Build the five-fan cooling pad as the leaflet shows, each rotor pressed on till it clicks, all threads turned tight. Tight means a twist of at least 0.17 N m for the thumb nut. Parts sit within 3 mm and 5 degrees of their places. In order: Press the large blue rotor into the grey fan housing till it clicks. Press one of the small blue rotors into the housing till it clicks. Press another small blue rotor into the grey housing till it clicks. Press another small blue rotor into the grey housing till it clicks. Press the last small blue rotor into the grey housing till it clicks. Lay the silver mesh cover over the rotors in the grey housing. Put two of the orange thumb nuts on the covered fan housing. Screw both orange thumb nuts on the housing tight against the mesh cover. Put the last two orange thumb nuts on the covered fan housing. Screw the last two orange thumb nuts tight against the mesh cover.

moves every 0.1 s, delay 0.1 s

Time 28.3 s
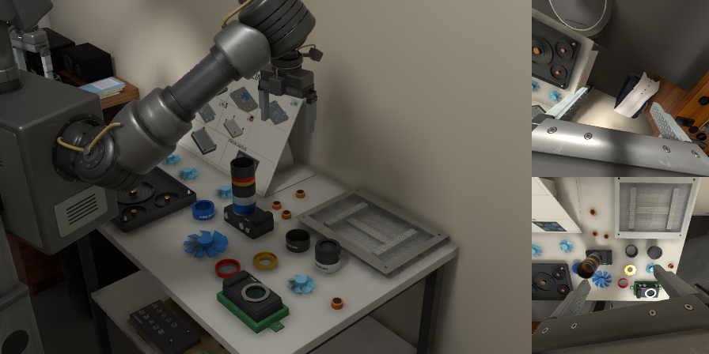C531 R506665576500600500581500441110e501587514 L334671677500600500420500560110e283588644

hold
L500499500
R500501500e502498500 L500496500e500496500
Re504496501 L500491500e500492500
Re505494501 L500487500e500487500
Re506493501 L500484499e500484500
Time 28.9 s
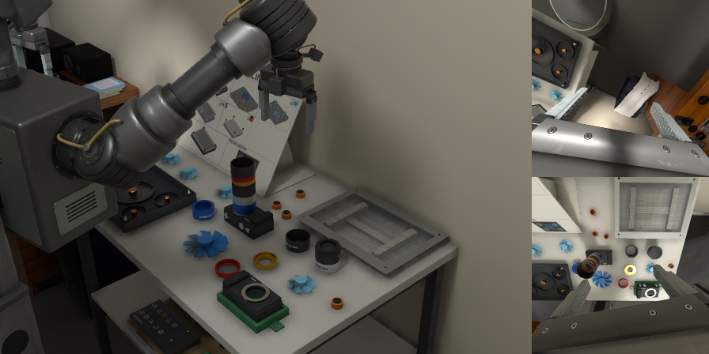C531 R506665576500600500580500441110e502586514 L334670677500600500420500560110e283586644

Re507491501 L500482499e500481500
Re508490502 L500479500e500479501
Re508489502 L500478500e500478501
Re508489502 L500478500e500478500
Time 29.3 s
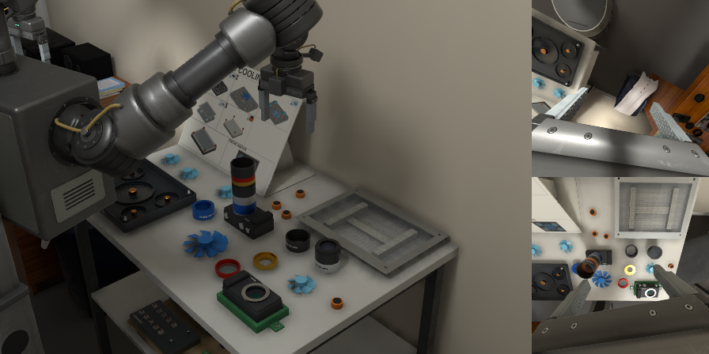C531 R506665576500600500580500441110e504583515 L334662677500600500420500560110e283579644

Re507490502 L500479500e500478500
Re506490502 L500480500e500480500
Re505491502 L500482500e500482500
R500499499e504493502 L500485500e500486500
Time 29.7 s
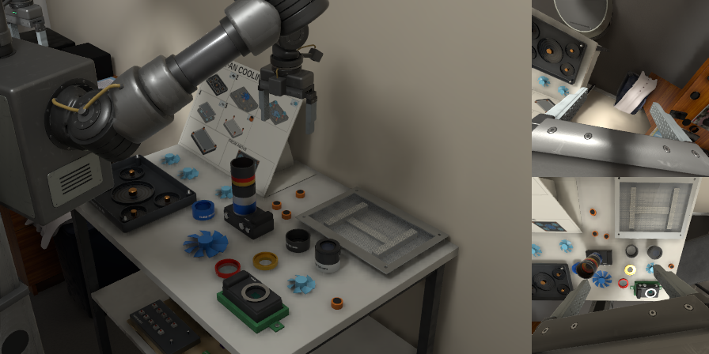C531 R506665576500600500580500441110e507578516 L334654677500600500420500560110e283571644

Re503495501 L500489500e500489500
L500493500e500493500
hold
hold
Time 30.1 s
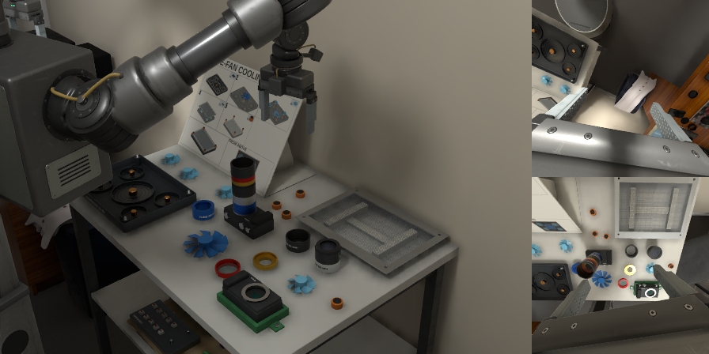C531 R506665576500600500580500441110e508576517 L334650677500600500420500560110e283567644

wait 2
L499501500
L498502500500499499500
L496504500499499497500
L494506500499498496500
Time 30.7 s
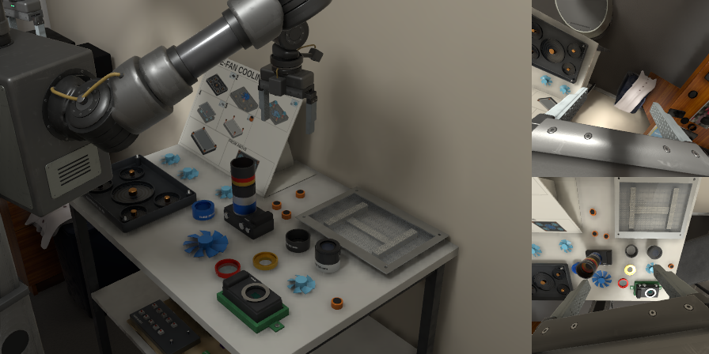C531 R506665576500600500580500441110e508576517 L334650677500600500419500559110e282567644

L493509500499498494500e482511498
L493511499499497493500e479514497
L493513499498497492500e476518497
R500500500 L494516498497497491500e474523498
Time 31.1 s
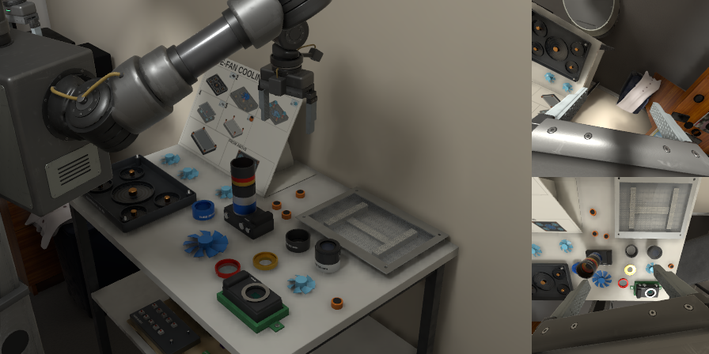C531 R506665576500600500580500441110e508576517 L332654677508600499418507557110e276571643

L495519497497496490500e472527498
L497522496497496488500e470532497
L501524494496496487500e470537498
L505526491496497485500e471542497
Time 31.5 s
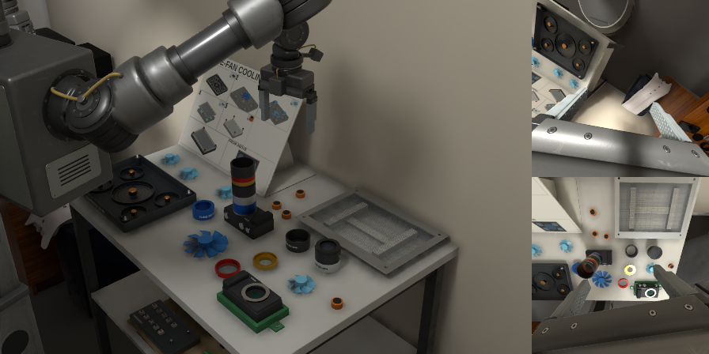C531 R506665576500600500580500441110e508576517 L330661676521598496417520552110e265581642

L511528489495497484500e473547498
L518529486495498483500e476554499
L525529484494499482500e479559500
L532529481494500481500e486563501
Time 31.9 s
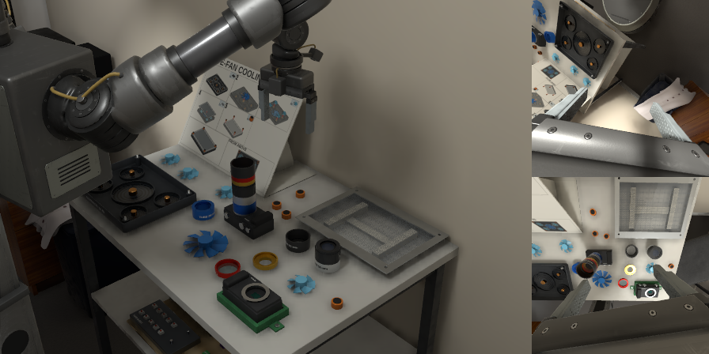C531 R506665576500600500580500441110e508576517 L334671672541591492422540548110e255599641

L540527478494501479500
L549523474494504478500e499568504
L556518471496507478500e509575507
L563513467499513478500e519577510
